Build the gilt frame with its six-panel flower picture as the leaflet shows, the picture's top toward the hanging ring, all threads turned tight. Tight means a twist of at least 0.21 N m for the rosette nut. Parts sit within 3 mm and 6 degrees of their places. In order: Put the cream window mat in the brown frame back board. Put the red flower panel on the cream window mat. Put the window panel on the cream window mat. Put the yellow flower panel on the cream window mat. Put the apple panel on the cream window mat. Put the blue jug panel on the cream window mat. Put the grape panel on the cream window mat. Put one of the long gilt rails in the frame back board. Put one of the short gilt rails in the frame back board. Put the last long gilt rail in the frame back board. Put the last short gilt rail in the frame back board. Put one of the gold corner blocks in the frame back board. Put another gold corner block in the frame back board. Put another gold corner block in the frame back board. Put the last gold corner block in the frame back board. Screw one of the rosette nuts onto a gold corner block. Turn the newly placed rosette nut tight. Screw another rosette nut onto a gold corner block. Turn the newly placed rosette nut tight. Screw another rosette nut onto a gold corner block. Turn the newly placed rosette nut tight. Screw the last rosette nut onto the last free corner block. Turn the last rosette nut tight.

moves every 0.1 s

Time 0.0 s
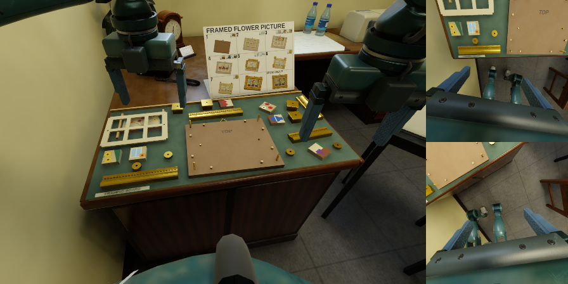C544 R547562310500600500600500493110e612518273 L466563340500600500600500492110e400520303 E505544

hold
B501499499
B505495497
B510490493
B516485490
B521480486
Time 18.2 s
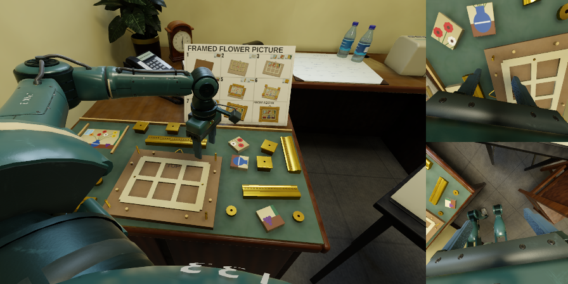C543 R583562269500600500580500440110e617518203 L493614362500600499445499416066e422549338 E537543

L544500534501517500500
L543501534501516500500
L542502533500516500500
L537505529500515500500
L530509523501513500500e541502502
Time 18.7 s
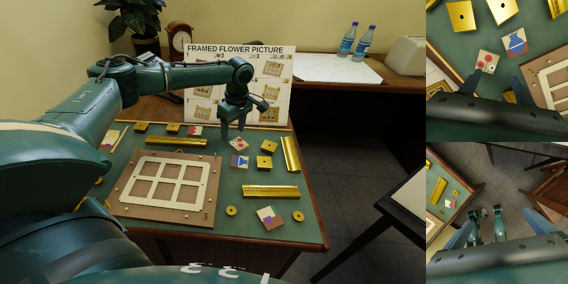C543 R583562269500600500580500440110e617518203 L515615379499600499423499436066e448552344 E537543

L517514514501508499500
L507515507501504499500
L500512503
L500505501
hold
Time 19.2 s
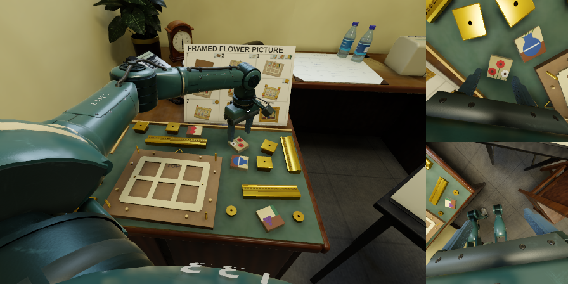C543 R583562269500600500580500440110e617518203 L519620383500600500418500442066e455553344 E537543

hold
hold
L500509496
L500518494499501500500
L499522495
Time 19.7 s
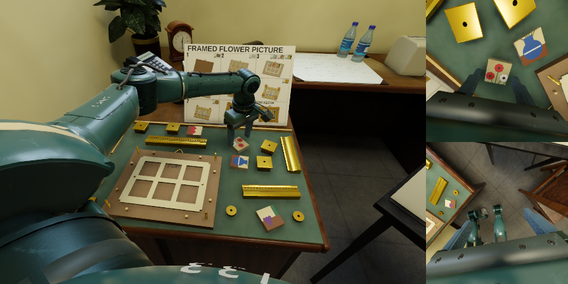C543 R583562269500600500580500440110e617518203 L519625381500600500418500443066e455555344 E537543

L500519498
L500511499
L500504500
hold
L500500500500500500460
L500500500500500500460
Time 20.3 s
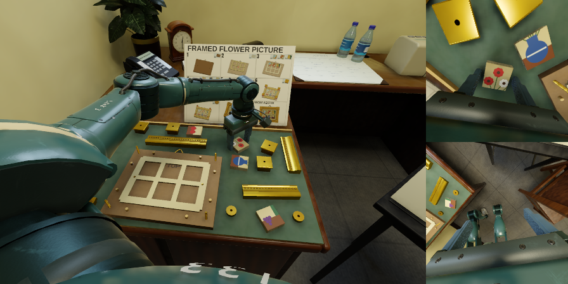C543 R583562269500600500580500440110e617518203 L519629381500600499418500443065e456558343 E537543

L500500500500500500460
L500500500500500500460
L500500500500500500490
L500500500500500500490
L500500500500500500490
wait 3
L500489500
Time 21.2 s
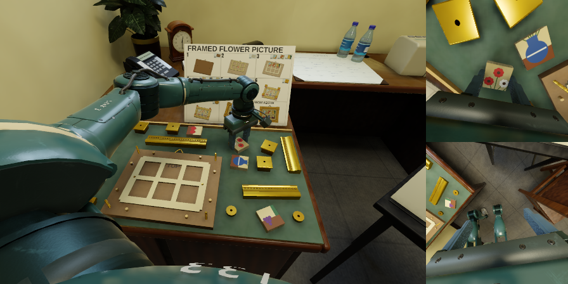C543 R583562269500600500580500440110e617518203 L519629381500600499418500443051e456558343 E537543

L500478500500497500500
L498468498500486499500
L493466495500474500500
L482472490500466500500e475485502
L474481485500463500500
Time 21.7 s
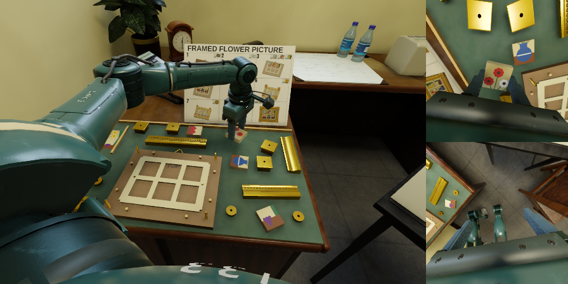C543 R583562269500600500580500440110e617518203 L514614378501600500445501416051e449551344 E537543

L467492481499462500500
L466497480499462500500
L465500480499462500500
L465500480500461500500
L465501479500461500500
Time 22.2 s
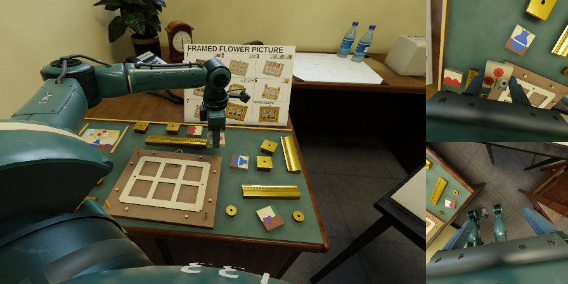C543 R583562269500600500580500440110e617518203 L497613368502600500511500401051e428550340 E537543

L465501479499462500500e464493486
L466500480499462500500
L466500480499461500500
L465500479499462500500
L465500480499462500500
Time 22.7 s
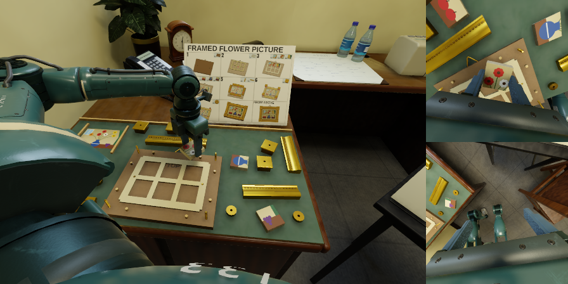C543 R583562269500600500580500440110e617518203 L479612357502600500571499430051e409547331 E537543

L465501480500462500500
L467504481500462500500
L473513484499464500500
L481522488499469501500
L489523494499481501500
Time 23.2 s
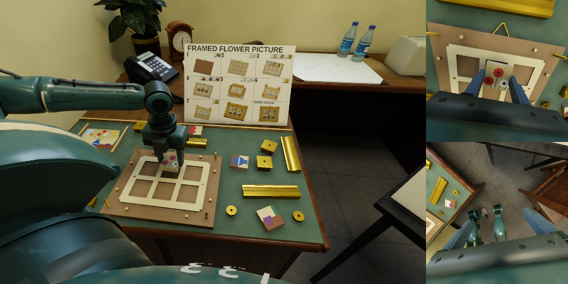C543 R583562269500600500580500440110e617518203 L465619349501600500599499484051e397545321 E537543

L496518498
L500510500
L501504500500500500500
hold
hold
L500501499
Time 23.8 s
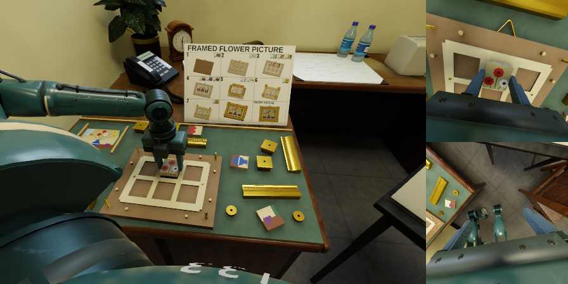C543 R583562269500600500580500440110e617518203 L464623349501600499599499487051e397545321 E537543

L500501498
L499502498
hold
hold
hold
L500501500
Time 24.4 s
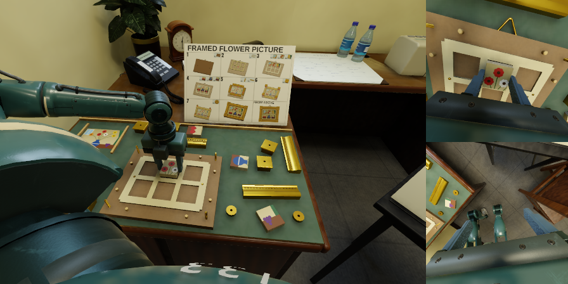C543 R583562269500600500580500440110e617518203 L464623348501600499599499487051e397545321 E537543

hold
L501503500
L501503500
L500505500
L500505500
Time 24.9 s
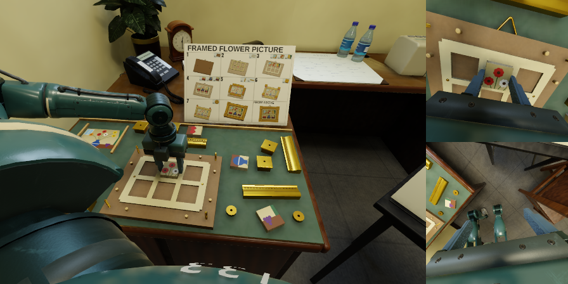C543 R583562269500600500580500440110e617518203 L464625348501600499599499487051e397546322 E537543

hold
L500502500500500500500
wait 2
L500502500500500500510
L500502500500500500507
hold
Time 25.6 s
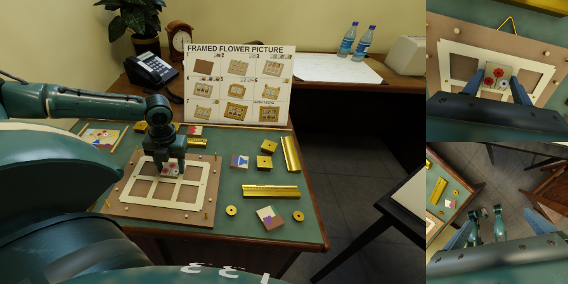C543 R583562269500600500580500440110e617518203 L465625348502600500599498487059e397546322 E537543

hold
hold
hold
L500490500500500500500
L498480499500500500508
L489473500
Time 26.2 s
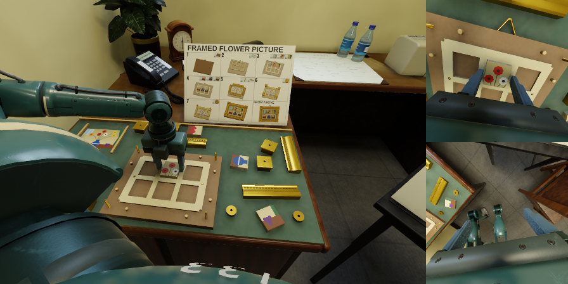C543 R583562269500600500580500440110e617518203 L464622348501600500599499487062e396545321 E537543

L477474500
L462483500500499501500
L453493500
L448499500e477488464
L447500500500499500500e479490462
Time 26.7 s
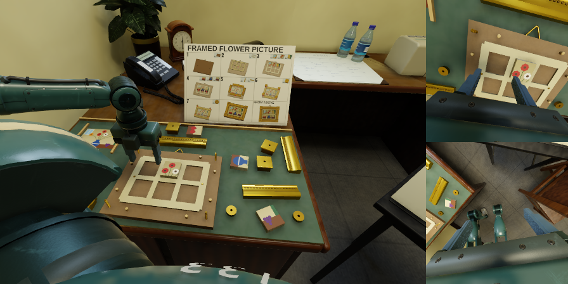C543 R583562269500600500580500440110e617518203 L445614349501600500599499488066e385538306 E537543

L447500500
L447500500
L447500501499499501500
L447500501
L447500500500499501500e493495475
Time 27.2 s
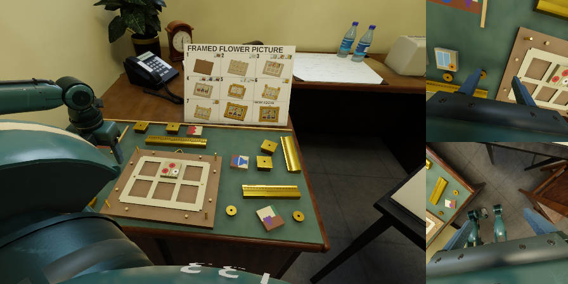C543 R583562269500600500580500440110e617518203 L418614349501600500599499489066e379533289 E537543

L447499500e494497476
L448499500e496498481
L450501500500499501500e497498484
L456504500
L465507500
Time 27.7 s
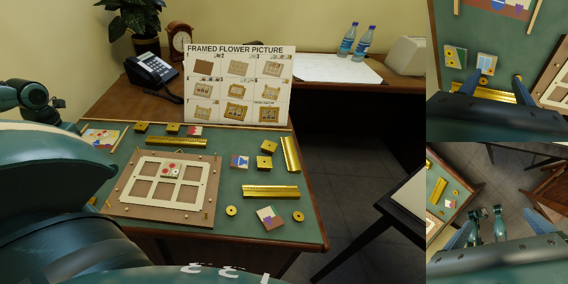C543 R583563269500600500580500440110e617518203 L392615349500600500600500490066e377533280 E537543

L479511500
L492513501
L499510501
hold
L500500499
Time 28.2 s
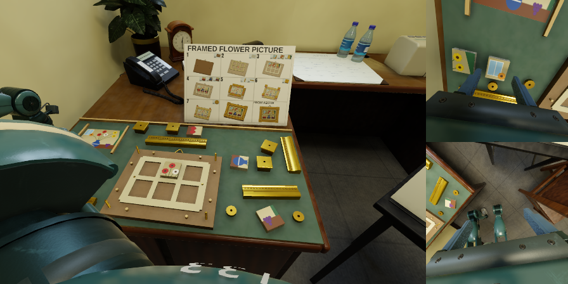C543 R583562269500600500580500440110e617518203 L386620350500600500600500490066e377533281 E537543

hold
L500501500
L500507501500500499500
L500514501
L500517501
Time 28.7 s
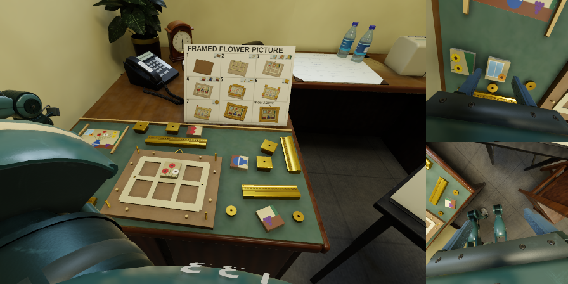C543 R583562269500600500580500440110e617518203 L386623350501600500600500491066e377534282 E537543

L500517500
L500515500
L500512500
L500507500
hold
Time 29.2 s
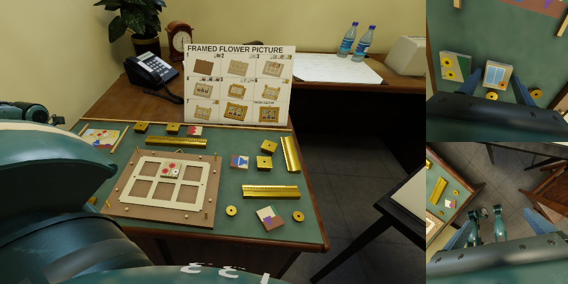C543 R583562269500600500580500440110e617518203 L386629350500600500600500490066e377535285 E537543

hold
L500500500500500500460
L500500500500500500460
L500500500500500500460
L500500500500500500460
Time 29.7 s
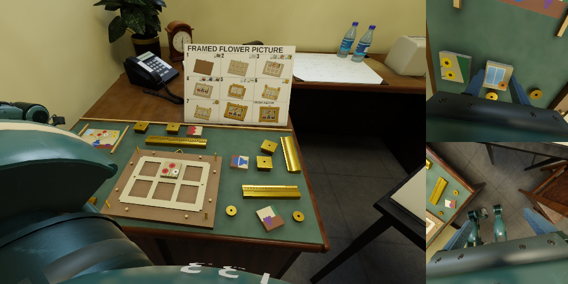C543 R583563269500600500580500440110e617518203 L386630350500600501600500491051e377535285 E537543

L500500500500500500490
L500500500500500500490
L500500500500500500490
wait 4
L500489500
L501477500
L505466500e497497484
L512463500e498496487
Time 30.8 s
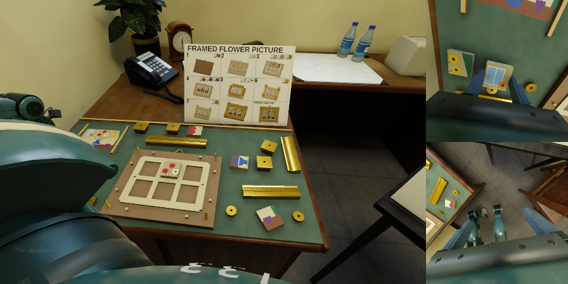C543 R583563269500600500580500440110e617518203 L387621350501600501600500490051e377534282 E537543

L527471501
L542483501500501500500
L551494502
L553499502
L554500503499501499500
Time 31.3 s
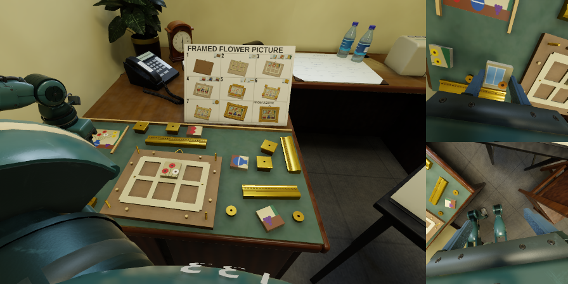C543 R583562269500600500580500440110e617518203 L407613350500600501599500490051e377532285 E537543

L554500503
L554501502e507511527
L554501502500501500500
L553501502
L551504502500501499500
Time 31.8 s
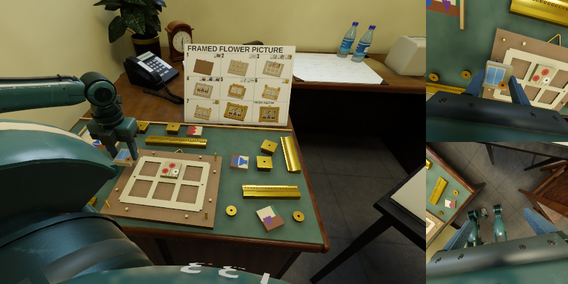C543 R583562269500600500580500440110e617518203 L435613351500600500599500488051e383537301 E537543

L540514501500501499500
L526523501
L512524501
L504518500
L501510500
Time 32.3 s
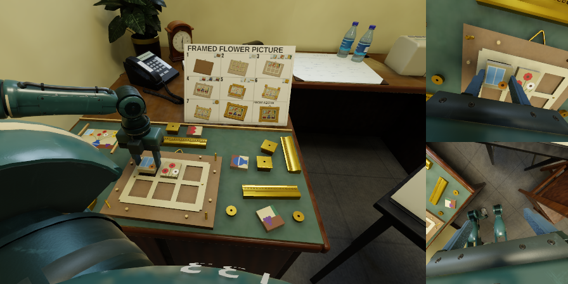C543 R583562269500600500580500440110e617518203 L448622351501600499599499487051e389541311 E537543

hold
hold
hold
L499500499500501500500
L499501498
hold
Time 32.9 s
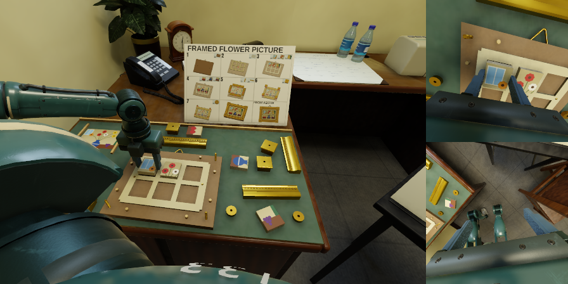C543 R583562269500600500580500440110e617518203 L448623351501600500599499486051e389541311 E537543

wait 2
L499500500
L499501500
L500502500
L500504500
L500505500
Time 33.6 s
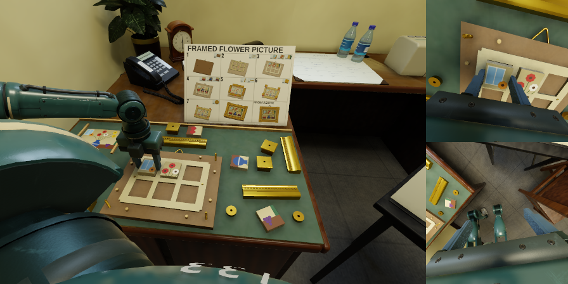C543 R583562269500600500580500440110e617518203 L447624351501600500599499486051e389541311 E537543

L500505500
hold
hold
hold
L500501500500500500510
L500501500500500500507
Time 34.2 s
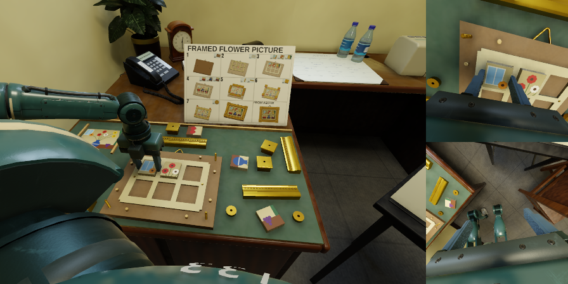C543 R583562269500600500580500440110e617518203 L447625351501600500599499486051e389541312 E537543

hold
hold
L500500500
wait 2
L500489500
L498478500500500500508
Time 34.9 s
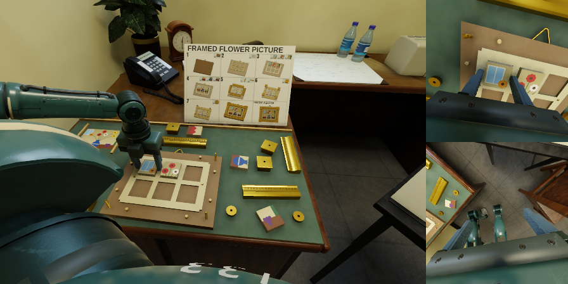C543 R583562269500600500580500440110e617518203 L447623351501600500599499486058e389541311 E537543

L487473500
L474475500
L460484500500499500500e484493470
L451494500
L446500500
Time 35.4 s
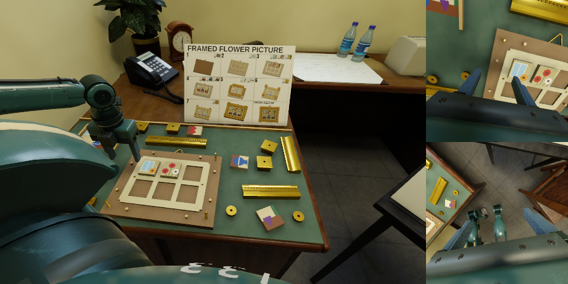C543 R583562269500600500580500440110e617518203 L429614351501600500599499487066e382537299 E537543

L445500499499499501500
L445499500
L445500500
L445500500500499500500
L446500500e496499483
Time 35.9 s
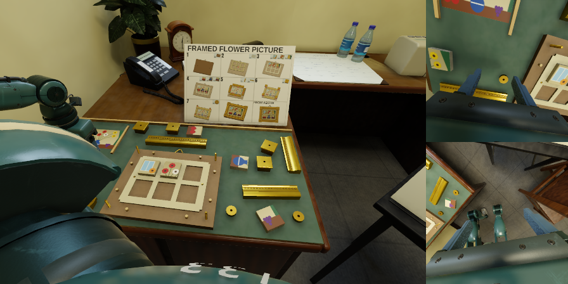C543 R583562269500600500580500440110e617518203 L401614351501600500599499489066e378532286 E537543

L446500500500499501500e497501486
L446500500500499501500e498501490
L446499500e498503492
L448500500500499500500e499503497
L454504500e500503501
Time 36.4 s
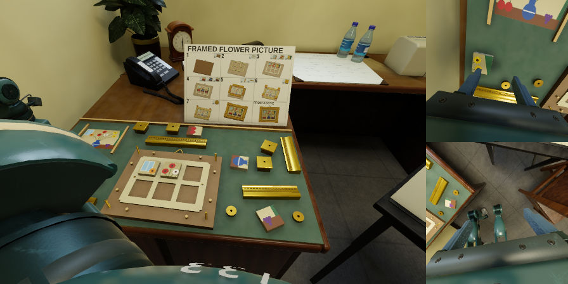C543 R583563269500600500580500440110e618518203 L373615352501600500600499490066e377533281 E537543

L464509500e500507505
L479513501e501505505
L491515501e501504505
L498510500
hold
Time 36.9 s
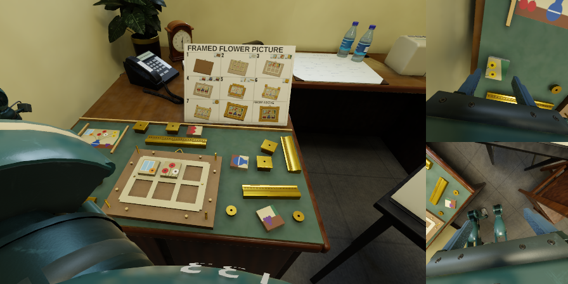C543 R583562269500600500580500440110e617518203 L365620352500600500600500490066e377536283 E537543

hold
L500499500500499500500
hold
L500501500
L500508501501500500500
L500514501
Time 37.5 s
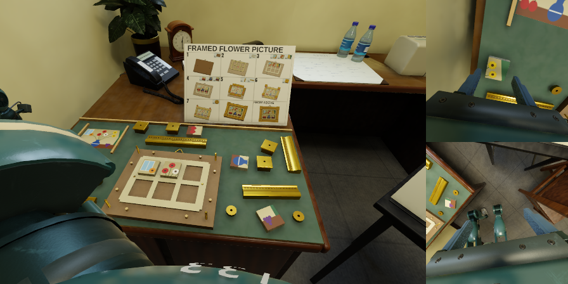C543 R583562269500600500580500440110e617518203 L365621352500600500600500491066e377536283 E537543

L500517501
L500516501
L500514500
L500512500
L500507500
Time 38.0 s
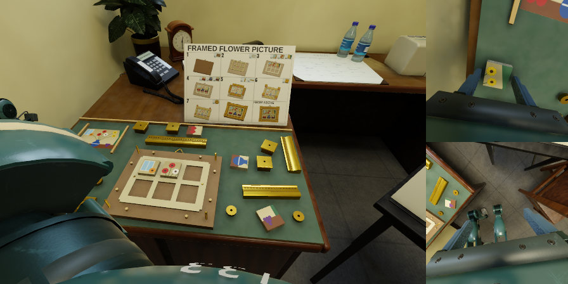C543 R583562269500600500580500440110e617518203 L365629352500600501600500491066e377538286 E537543

hold
L500500500
L500500500500500499460
L500500500500500499460
L500500500500500500460
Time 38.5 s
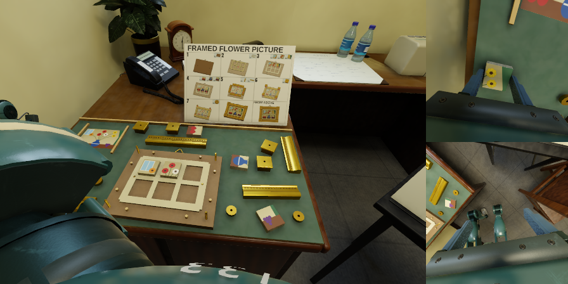C543 R583562269500600500580500440110e617518203 L365629352501600501600499491052e377538287 E537543

L500500500500500501460
L500500500500500500490
L500500500500500500490
L500500500500500500490
hold
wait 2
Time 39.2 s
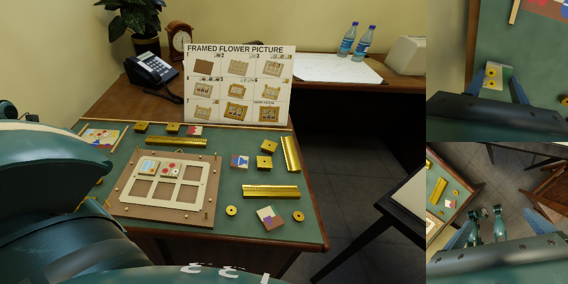C543 R583562269500600500580500440110e617518203 L365629352500600501600500491051e377538287 E537543

L500490500
L501478500
L504467499
L511463499
L525470499
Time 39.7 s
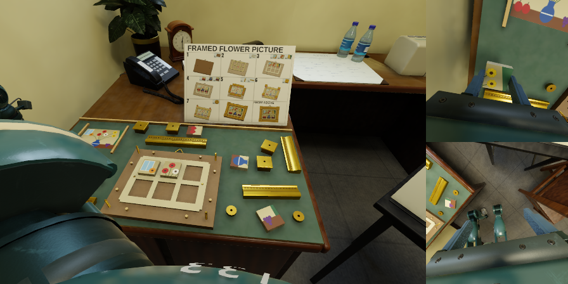C543 R583562269500600500580500440110e617518203 L368616352500600501600500491051e377534282 E537543

L540481499e499494491
L549492499500501500500
L552497498
L554500498
L554501498
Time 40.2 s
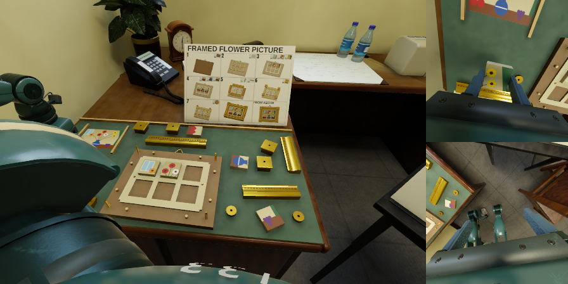C543 R583562269500600500580500440110e617518203 L394613351500600501600500490051e377531281 E537543

L554501499
L554501499500501499500
L554500499e504506519
L554500498e505509522
L554500498500501500500e507510526
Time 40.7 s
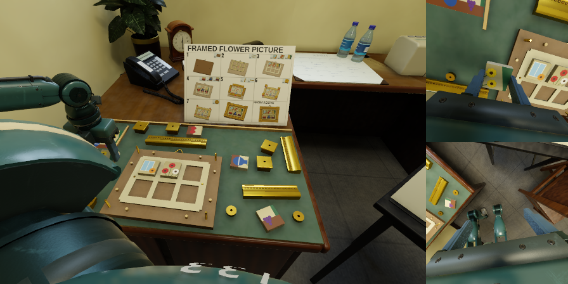C543 R583562269500600500580500440110e617518203 L422613350501600501599499489051e379533290 E537543

L553500498
L553501498
L553501498
L554500499
L554500498500501499500
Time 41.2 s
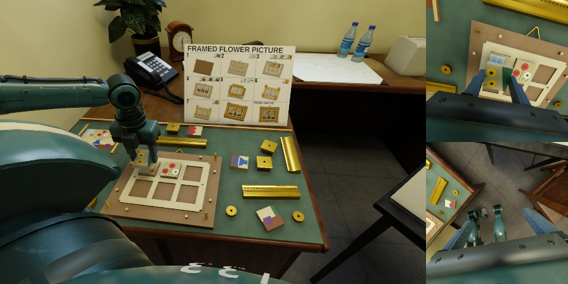C543 R583563269500600500580500440110e617518203 L450613348501600500599500488051e386539307 E537543

L554500499
L554501499
L553502498
L550504498
L538513499500501499500
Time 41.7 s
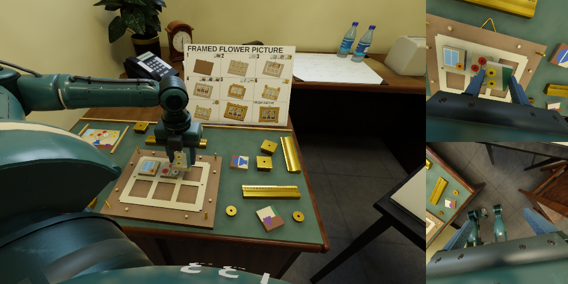C543 R583563269500600500580500440110e617518203 L477614347501600500599499487051e402547326 E537543

L525522499
L511523500
L504517500
L500509500
hold
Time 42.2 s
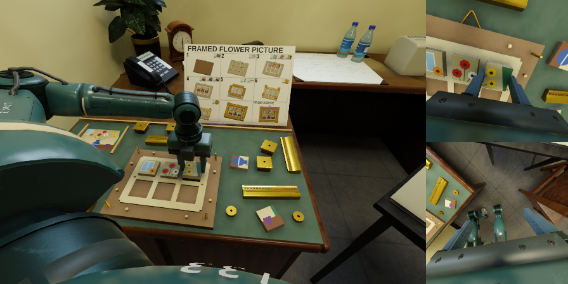C543 R583563269500600500580500440110e617518203 L481623347502600500599498487051e408551330 E537543

hold
L500500500
hold
L500501499
L499501497500500501500
L499502498
L500502499
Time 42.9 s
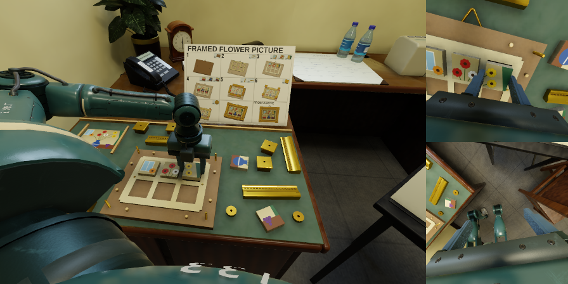C543 R583563269500600500580500440110e617518203 L481623346501600500599499487051e408551330 E537543

hold
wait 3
L500501500
L500502500500501500500
L500503500
L500504500
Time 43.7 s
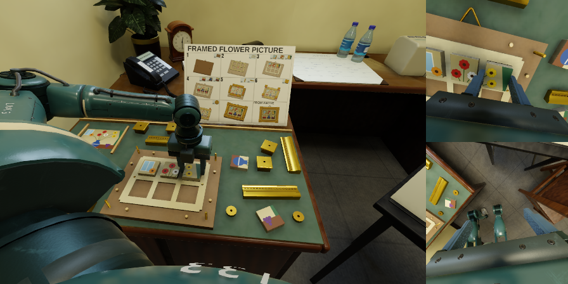C543 R583563269500600500580500440110e618518203 L481624346501600500599499486051e409551331 E537543

L500505500
hold
hold
L500501500
hold
L500501500500500500510
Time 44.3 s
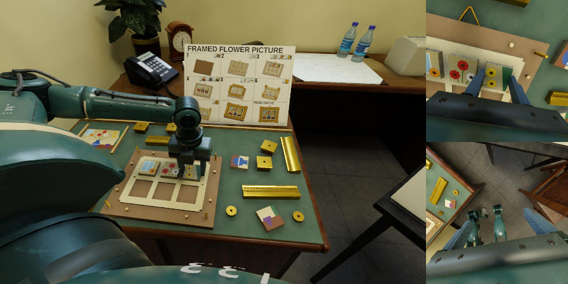C543 R583563269500600500580500440110e618518203 L481625346501600500599499486051e409552331 E537543

L500501500500500500507
hold
hold
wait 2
L500490500
L500480502500500500512
